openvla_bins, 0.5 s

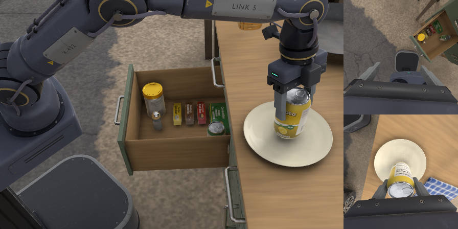R 263 -17 698, 17 77 61, 86 -42 28, 66. L -358 -527 960, 9 68 73, 70 48 -53, 110. Camera 1486, -9 -68 -73

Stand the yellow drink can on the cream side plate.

129 136 137 128 128 128 203 128 128 128 128 128 128 255
